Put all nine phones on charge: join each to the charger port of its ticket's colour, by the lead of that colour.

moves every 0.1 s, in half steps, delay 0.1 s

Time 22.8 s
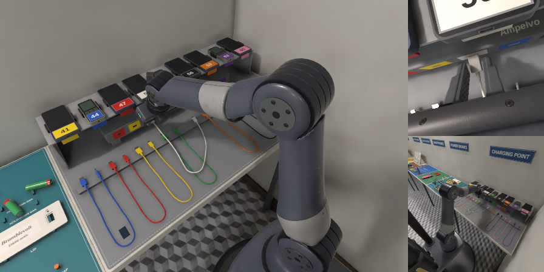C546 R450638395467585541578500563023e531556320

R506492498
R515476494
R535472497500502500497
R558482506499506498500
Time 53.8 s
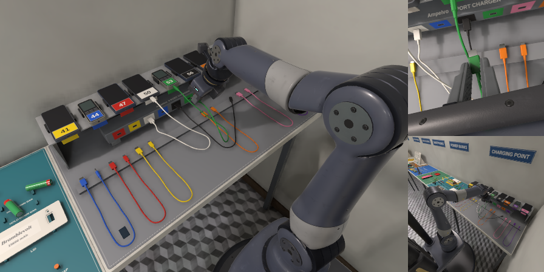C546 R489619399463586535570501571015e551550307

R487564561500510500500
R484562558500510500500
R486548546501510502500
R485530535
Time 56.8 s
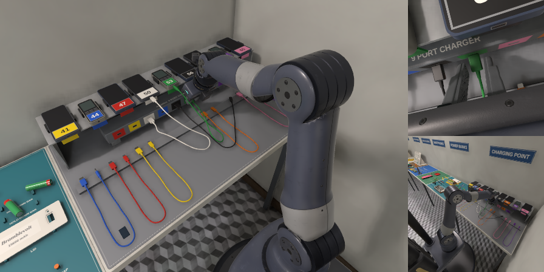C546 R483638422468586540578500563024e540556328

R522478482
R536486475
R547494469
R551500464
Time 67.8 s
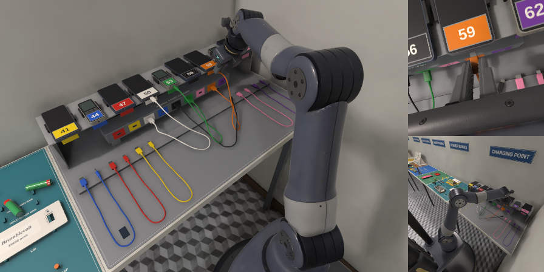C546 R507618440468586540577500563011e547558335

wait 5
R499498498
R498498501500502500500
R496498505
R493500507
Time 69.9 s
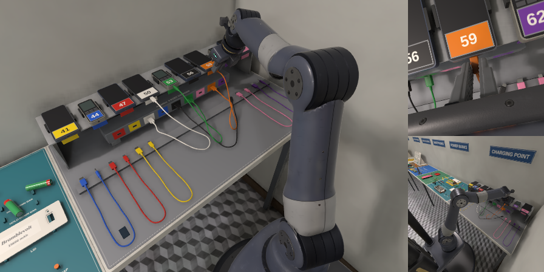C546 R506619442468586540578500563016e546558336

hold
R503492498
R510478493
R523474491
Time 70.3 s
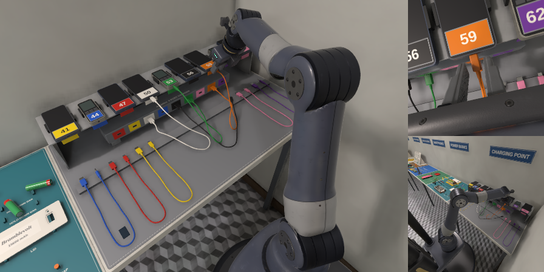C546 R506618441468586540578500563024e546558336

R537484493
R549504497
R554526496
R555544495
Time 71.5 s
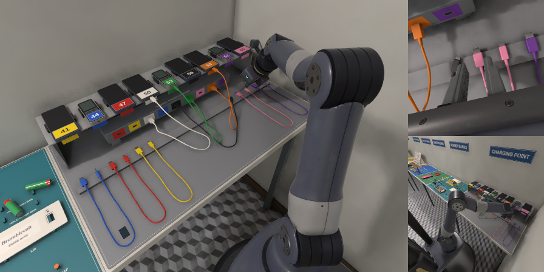C546 R532636438467586540578501563024e554557334

hold
R495520503
R491540509500498500500
R491544511
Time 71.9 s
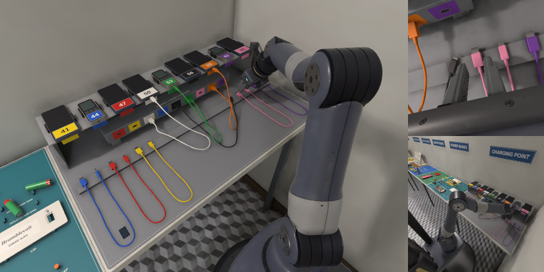C546 R531639438467586540578501563024e554557335

R494532509
R496520505
R498512501
hold
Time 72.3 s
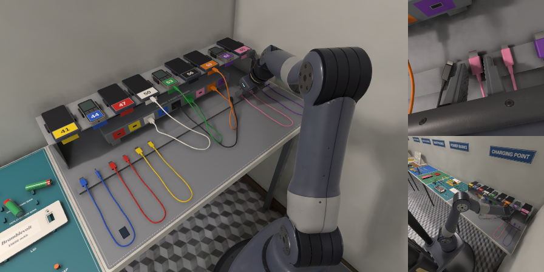C546 R530645440467586540577501563024e554559340

hold
R500500497498500501476
hold
R500500500
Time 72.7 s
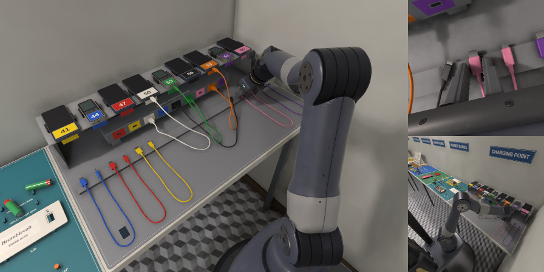C546 R530646440467586539577501563016e554560340

hold
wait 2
R500478493
R500454486
R495434469
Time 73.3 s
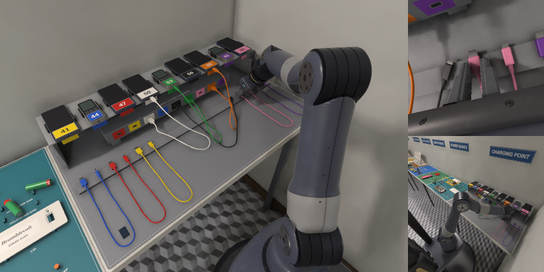C546 R530645440467586539577501563015e554559339

R488426452
R484426443
R480432443
R467448447
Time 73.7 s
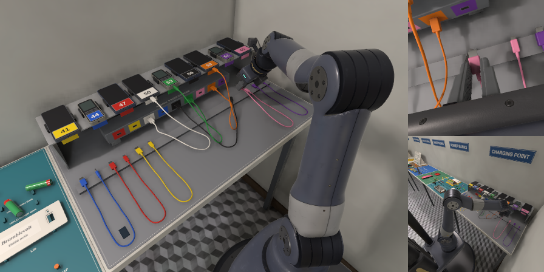C546 R528629431467586539578501563015e554554326

R455466451
R444484456
R440498464
R442512484
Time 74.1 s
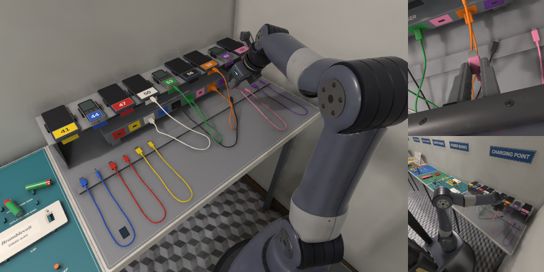C546 R518621420467586539578501563015e553551315

R446528504
R447544523
R448556537
R454552540500500500500
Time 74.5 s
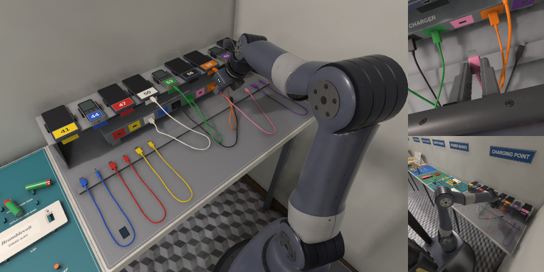C546 R506627420467586539577501563015e550552319

R459542536
R469528529
R479514522
R491504511
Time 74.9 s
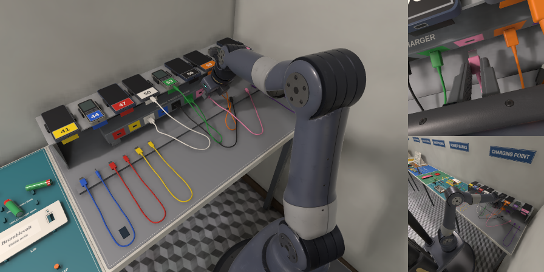C546 R497637427467586539577501563015e544556330

hold
hold
hold
R500500500
R498500501
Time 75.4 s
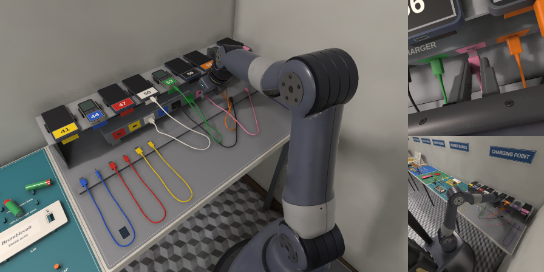C546 R495638429467586539577501563015e543557332

R498500504
R495500506
R489502515
R483504522
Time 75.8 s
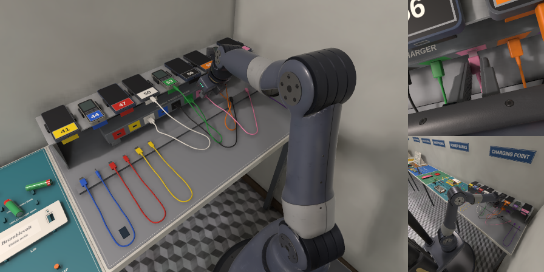C546 R495638430467586539577501563015e543557333

R486504518
hold
R497502502504500502500
R504500495
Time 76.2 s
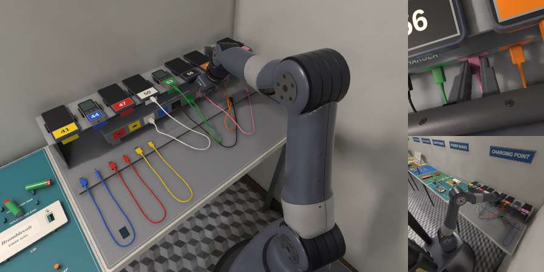C546 R493638432468587538577501563015e542559335

R505500494
hold
hold
R504498495499500498510
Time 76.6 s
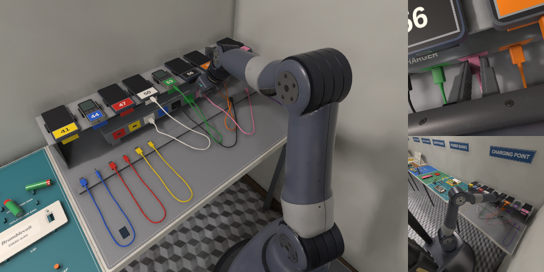C546 R493638432467586540577501563015e542558334

R504498495499500498508
hold
hold
R504490495
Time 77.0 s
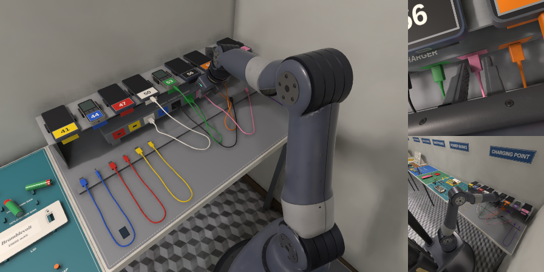C546 R494638431467586539578500563023e542558333

R509474489
R524462478500506500497
R539456468500518500500
R548454464500526500500
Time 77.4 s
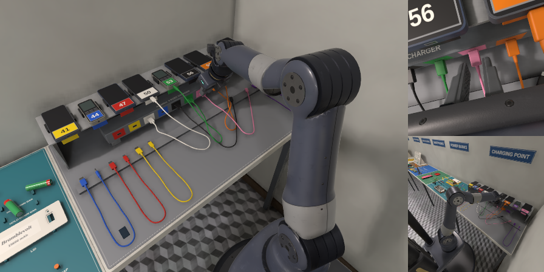C546 R496633429468586540579500562020e544556329

R551458464500530500500
R553466475500532500500
R554478486500532500500
R558490498500534500500
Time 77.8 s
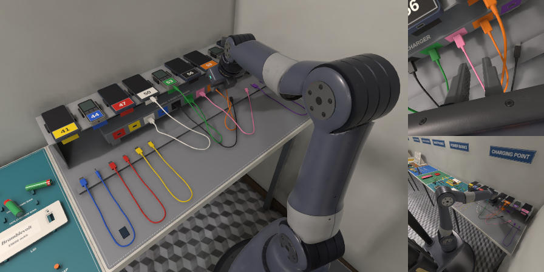C546 R507624422477586546590500543020e549552317

R559500510500534500500
R553506516499532498500
R545508515499532498500
R530504508502526499500
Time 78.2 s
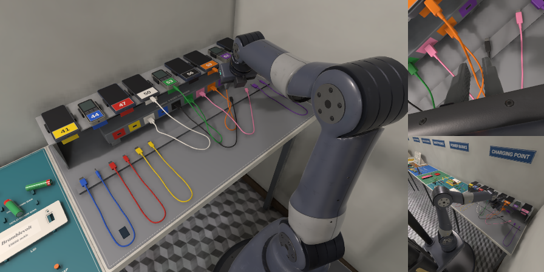C546 R519624423490586550598500519020e550552315

R514502502502512499500
hold
hold
hold
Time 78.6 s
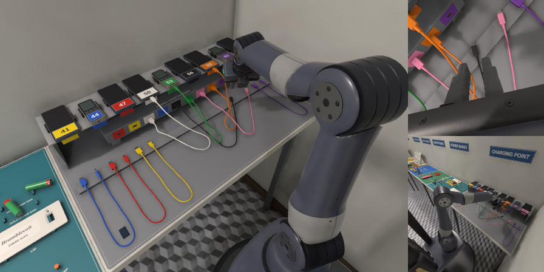C546 R523624424497586551600499508020e550552316

R499518508500498500500
R495538518
R495554523498496501500
R494562526
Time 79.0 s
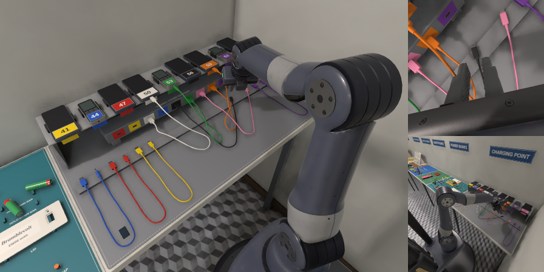C546 R522630427496586551600499509020e549552319

R496558525501496502500
R495550521501496502500
R498538514
R498528511500498500500
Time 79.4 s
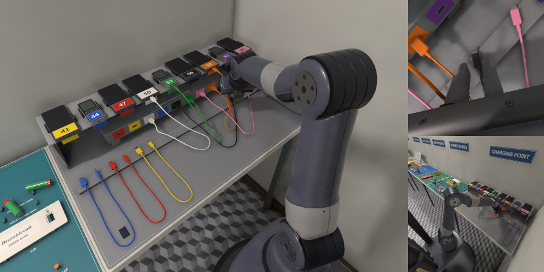C546 R521643432494586551599500512020e547555328

R500516507
R500508503
R500504500
hold
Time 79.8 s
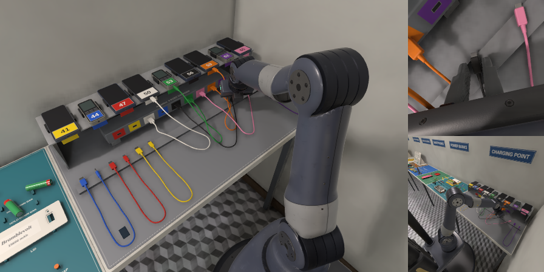C546 R521646433493586551599500512020e546556331

hold
R500498500500500500480
hold
hold
hold
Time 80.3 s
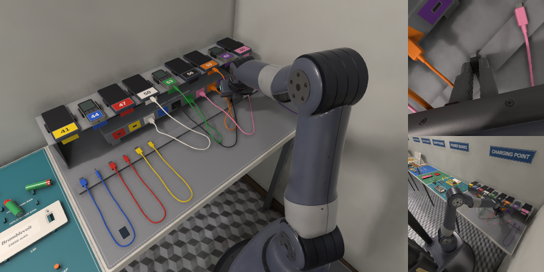C546 R521646434493586551599500512011e546556331

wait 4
R502478496
R504454492
R510432486500492500500
R513420481500484500500
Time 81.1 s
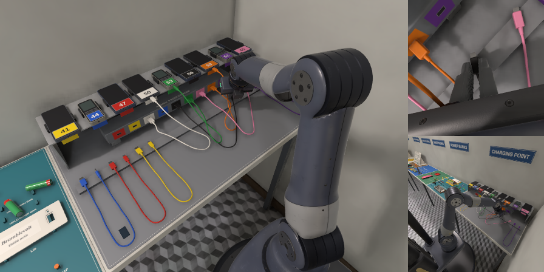C546 R521641433493586551599500512011e547555328

R509418479500480500500
R502430479500476500500
R485442482500474500500
R467454484500476500500
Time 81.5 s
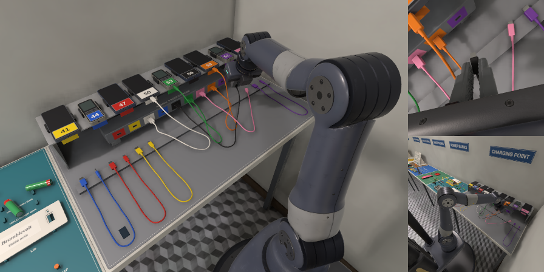C546 R523624429486586549596500527011e551552320

R442466487500476500500
R420474488498476501500
R411484489498476501500
R413492491501476502500
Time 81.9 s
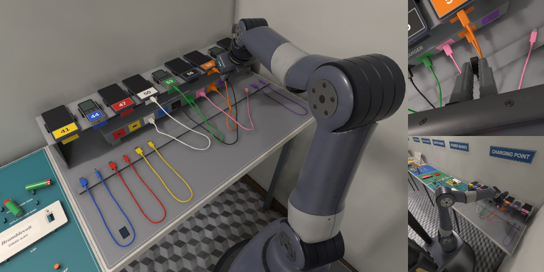C546 R511616425477586545590501545011e550552319

R421504495501476502500
R434512500498478501500
R454512508498484501500
R475506513501490502500
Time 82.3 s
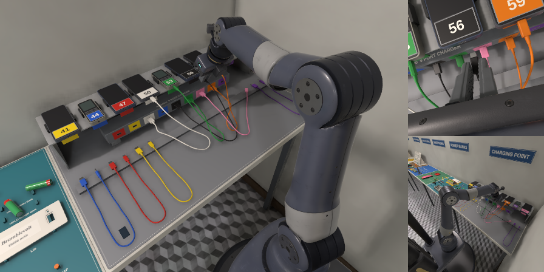C546 R493617424469586540580501560011e545554323

R490502510
hold
hold
hold
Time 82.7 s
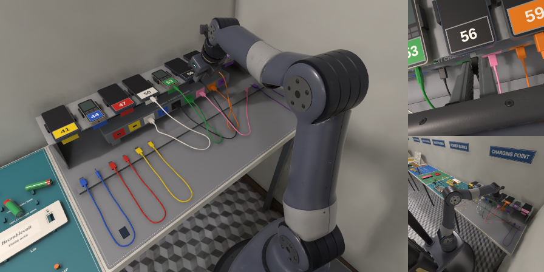C546 R490618426467586539577501563011e544555326

R502500499
R502500499499500498500
R502500499493500493500
R503502498484500487500
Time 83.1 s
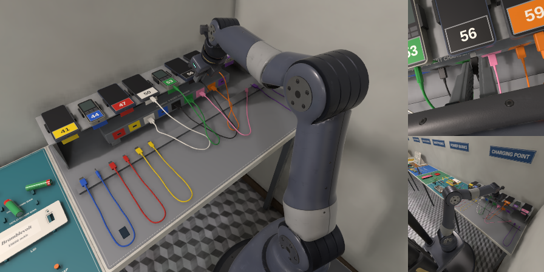C546 R490618426467586539578501563011e544555326

R502504499478500483500
R503504500480500482500
R502502499487500489500
hold
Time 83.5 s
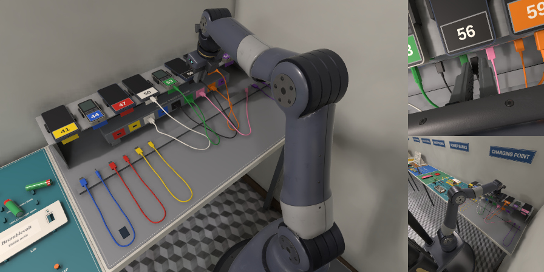C546 R490619426476593528578501563011e540558334

hold
R501498502
R498496504
R496498505
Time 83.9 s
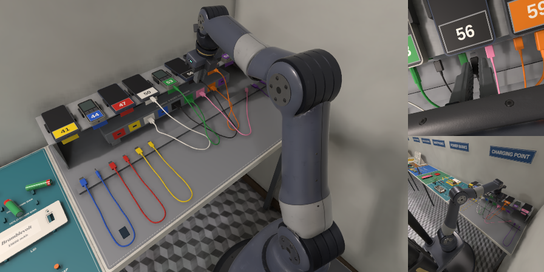C546 R490619426479595524578501563011e539559335

R496500505
R494500509
R491500511
hold
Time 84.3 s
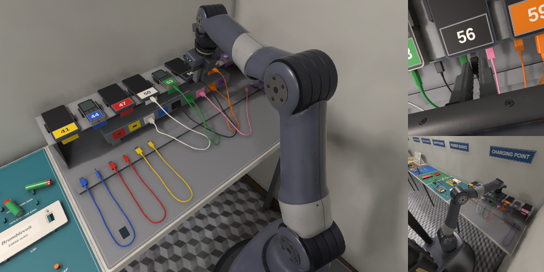C546 R489619427480595523578501563011e538560336

hold
R498500504
R505500497
R505500494504500502500
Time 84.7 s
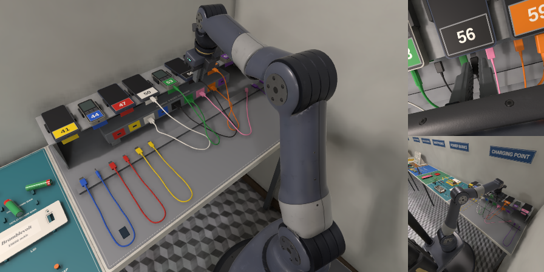C546 R489619427480595523578501563011e538560337

R505500494
R502498499
R500498503
R498500504
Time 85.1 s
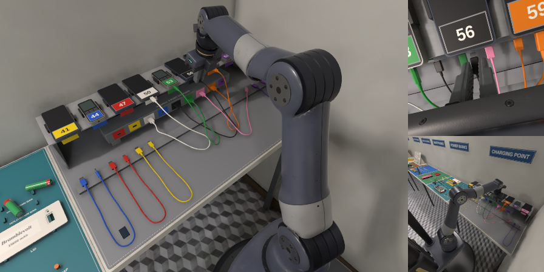C546 R490619427479595525578501563011e539559335

R496500505
R493500507
R491500509
R495500506
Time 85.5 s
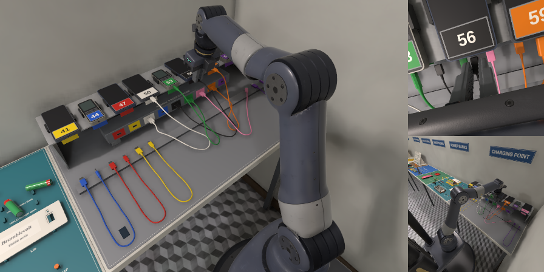C546 R489619428479595524578501563011e538560336

hold
hold
R493500510
R489502515
hold
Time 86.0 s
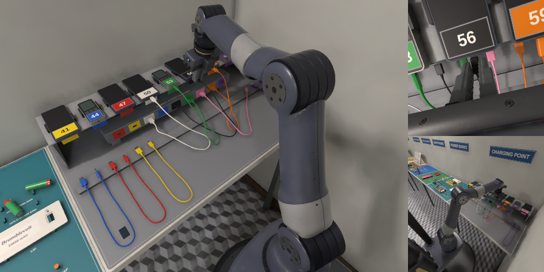C546 R489619428480595523578501563011e537561337

hold
hold
R496502505
R502500496
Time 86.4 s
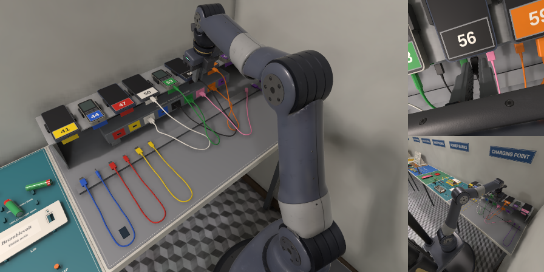C546 R489619428481595523578501563011e537561338

R504500495
R505498497
R503498498
hold
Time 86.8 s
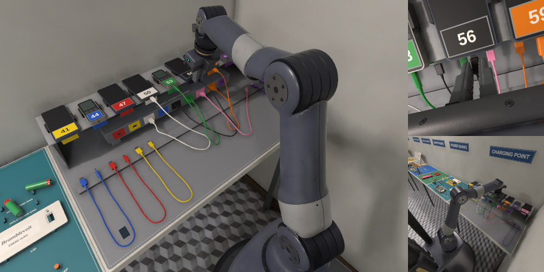C546 R489619427479595525578501563011e538560336

R500500500
R494500509
R487502516
R489502515
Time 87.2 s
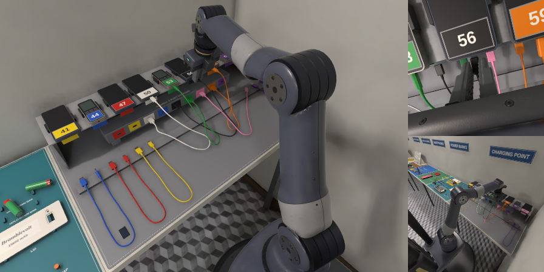C546 R489619428480595524578501563011e538560337

hold
R489504515
hold
hold
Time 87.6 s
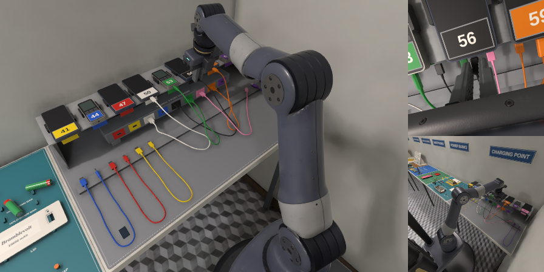C546 R489619428481595523578501563011e537561338

hold
R496502505
R503502498
R504502495
hold
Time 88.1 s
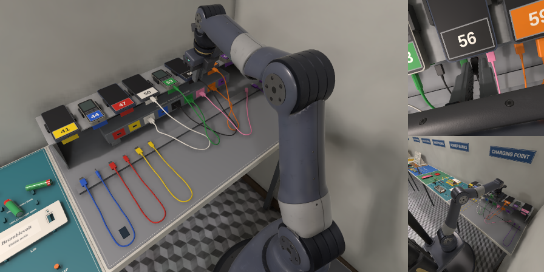C546 R489619428479595525578501563011e538560337

hold
R502498499
hold
R502498499
R503496500
hold
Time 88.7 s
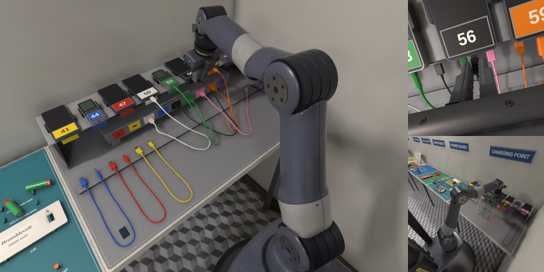C546 R489619427479595525578501563011e538560336

R502498499
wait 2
R493502510
R486504518
R487502516
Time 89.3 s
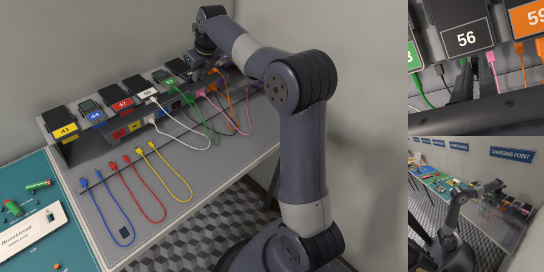C546 R489619428479595524578501563011e538560337

R487504516
hold
hold
R496504505
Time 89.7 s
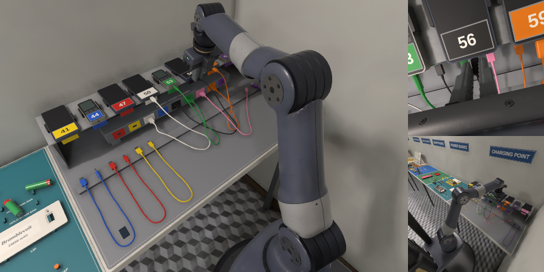C546 R489619428481595523578501563011e537561339

R502502496
R504502495
hold
hold
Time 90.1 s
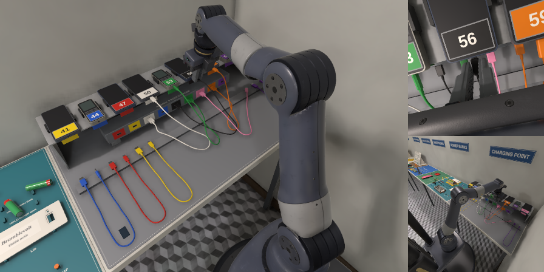C546 R489619428479595525578501563011e538560337

hold
R493500510
R483504522
R483504522
hold
